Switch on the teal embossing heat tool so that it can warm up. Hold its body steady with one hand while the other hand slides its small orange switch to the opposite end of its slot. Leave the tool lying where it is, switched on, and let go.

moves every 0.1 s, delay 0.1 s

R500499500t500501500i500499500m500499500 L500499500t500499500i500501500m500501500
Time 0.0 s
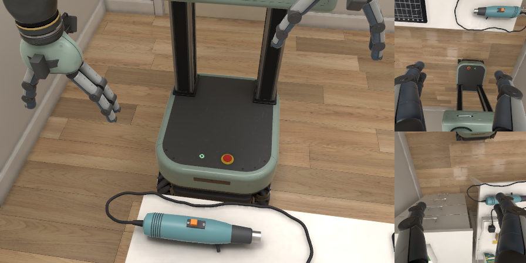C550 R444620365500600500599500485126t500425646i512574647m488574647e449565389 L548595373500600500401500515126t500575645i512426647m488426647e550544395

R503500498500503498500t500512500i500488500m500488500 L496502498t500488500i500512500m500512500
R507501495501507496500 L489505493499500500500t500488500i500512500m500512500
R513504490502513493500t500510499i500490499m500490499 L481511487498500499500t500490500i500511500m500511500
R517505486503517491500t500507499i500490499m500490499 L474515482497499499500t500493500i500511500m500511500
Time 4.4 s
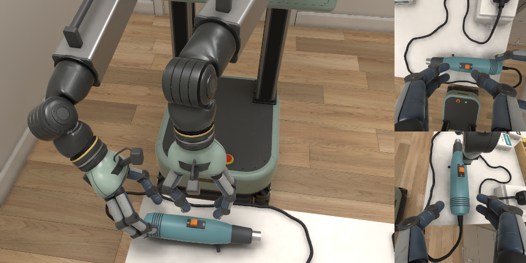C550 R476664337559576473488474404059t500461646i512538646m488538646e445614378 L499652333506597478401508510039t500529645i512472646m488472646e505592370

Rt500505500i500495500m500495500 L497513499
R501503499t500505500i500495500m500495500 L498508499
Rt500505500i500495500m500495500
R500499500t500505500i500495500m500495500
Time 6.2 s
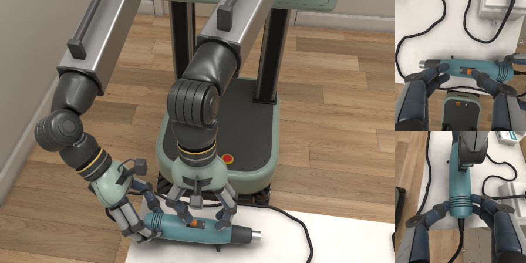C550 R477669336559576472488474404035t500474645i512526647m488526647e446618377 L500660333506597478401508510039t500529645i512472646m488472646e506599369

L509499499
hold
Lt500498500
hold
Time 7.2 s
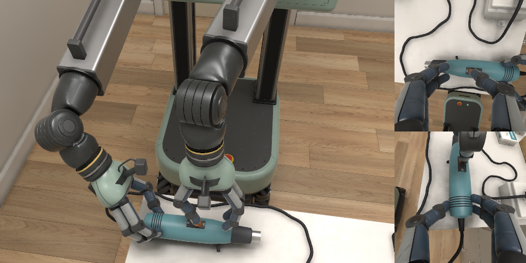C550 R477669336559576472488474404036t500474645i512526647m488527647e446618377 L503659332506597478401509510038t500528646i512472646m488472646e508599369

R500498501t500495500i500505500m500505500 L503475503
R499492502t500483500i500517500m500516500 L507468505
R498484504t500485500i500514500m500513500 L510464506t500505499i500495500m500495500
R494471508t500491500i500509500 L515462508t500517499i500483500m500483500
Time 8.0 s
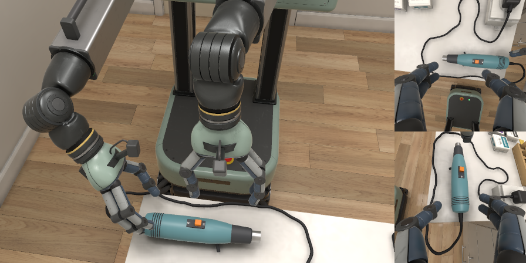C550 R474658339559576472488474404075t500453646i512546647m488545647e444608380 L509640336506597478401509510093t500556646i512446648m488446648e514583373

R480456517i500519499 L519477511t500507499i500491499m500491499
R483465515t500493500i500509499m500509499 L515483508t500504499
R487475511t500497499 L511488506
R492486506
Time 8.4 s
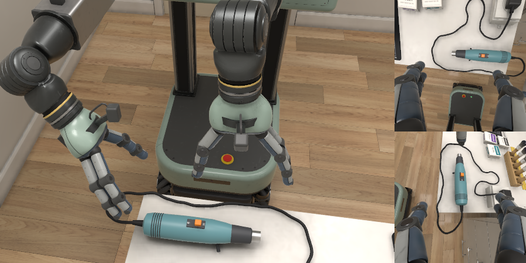C550 R468643345558576472488474404126t500427646i512573646m488574646e439596386 L516632339507597478401509510126t500573646i512426647m488426647e519576377

hold
hold
Rt500499500
hold
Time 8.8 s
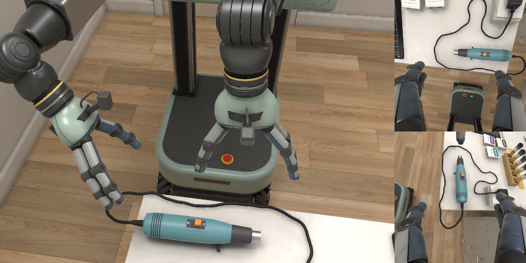C550 R466640346559576472488474404126t500426645i512574646m488574647e437593387 L517631340507597478401509510126t500575646i512426647m488426647e521575377

hold
hold
hold
hold
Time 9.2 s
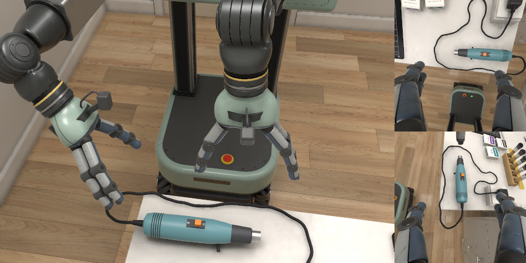C550 R466640346559576473488474404126t500425645i512574646m488574647e437593387 L517631340507597478401509510126t500575646i512426647m488426647e521575377

hold
hold
hold
hold
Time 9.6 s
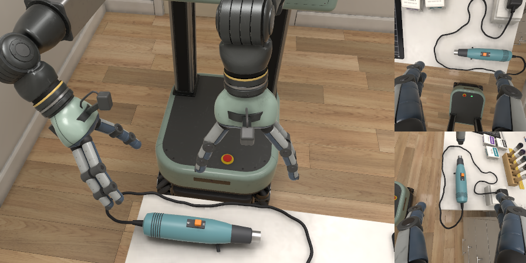C550 R466640346559576473488474404126t500425645i512574646m488574647e437593387 L517631340507597478401509510126t500575646i512426647m488426647e521575377

done
